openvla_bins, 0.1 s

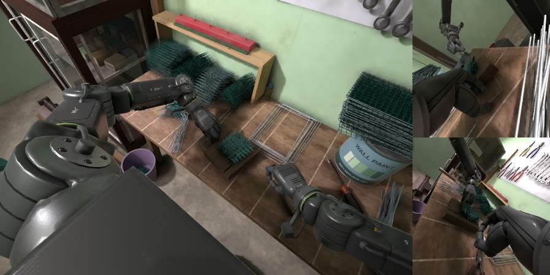R 178 117 566, -14 23 96, -31 -93 17, 0, tips 15 33 90, 17 43 91, 5 37 57, -8 35 51, -18 34 46. L 11 -2 741, 28 62 73, -60 -48 64, 29, tips 12 -20 104, 18 -59 105, 4 -65 104, -10 -59 102, -23 -61 92. Camera 614, 0 -59 -81

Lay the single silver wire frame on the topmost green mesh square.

128 128 128 128 128 128 0 128 128 128 128 128 128 128 128 128 128 128 128 128 128 128 129 128 127 128 128 128 158 128 130 128 128 127 128 128 127 128 128 127 128 128 127 128
